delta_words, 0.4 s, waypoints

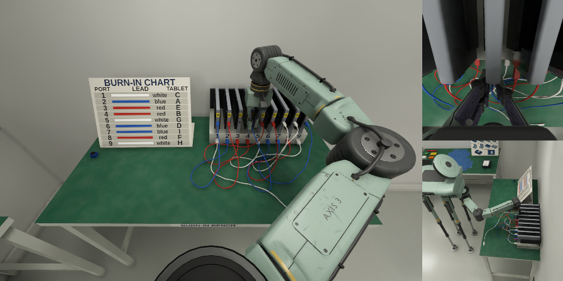R 166 412 535, 1 100 0, 100 -1 1, 11. Base. Head 0 43. Camera 1352, 0 69 73, 100 0 0

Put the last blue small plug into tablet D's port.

R away 11 tipaway 1 close 11 B500500500
